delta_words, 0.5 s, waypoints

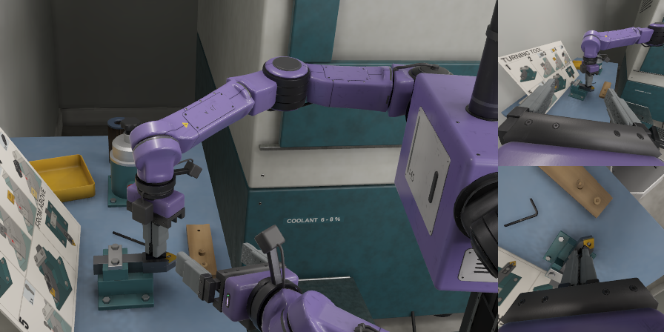R -119 749 989, 0 100 0, 84 0 -54, 8. L -4 569 729, -53 18 83, 85 18 51, 94. Camera 842, 4 50 87, 100 -7 0

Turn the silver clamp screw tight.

R right 0 cw 9 close 8 L right 0
